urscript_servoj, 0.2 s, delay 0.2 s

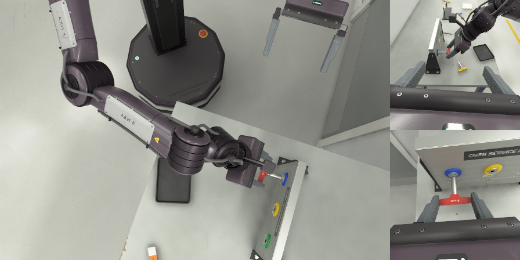R joints 63 15 -49 68 -65 -27 -115, 673 25 119, 42 48 -77, 76 -66 0, 59. L joints 48 71 -20 138 -63 -8 -77, 478 139 308, 67 -54 -51, -66 -74 -10, 110. Torso joints 720. Camera 638 -152 892, -16 7 -98, 37 93 0
servoj([1.1069, 0.2705, -0.8540, 1.1818, -1.1378, -0.4753, -2.0021]) # right
rq_move(119) # right
servoj([0.8365, 1.2449, -0.3487, 2.4156, -1.1020, -0.1453, -1.3432]) # left
rq_move(0) # left
set_torso([0.720])

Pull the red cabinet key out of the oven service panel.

servoj([1.0655, 0.3416, -0.8328, 1.2938, -1.1740, -0.4741, -1.9621]) # right
rq_move(141) # right
servoj([0.8355, 1.2453, -0.3487, 2.4153, -1.1011, -0.1452, -1.3441]) # left
